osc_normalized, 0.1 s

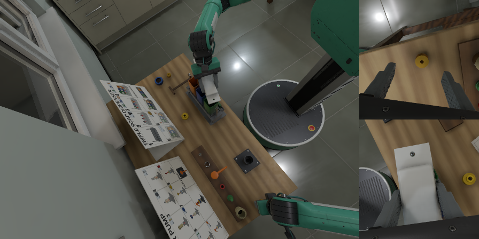R 589 -125 219, 8 47 -88, 98 -18 -1, 53. L 601 404 67, 0 0 -100, 95 -30 0, 72. Camera 760 226 958, 2 -35 -94, -90 41 -17

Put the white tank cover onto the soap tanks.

[-0.028, 0.045, -0.011, 0.002, 0.000, 0.112, 0.21, 0.000, 0.000, 0.000, 0.000, 0.000, 0.000, -0.31]
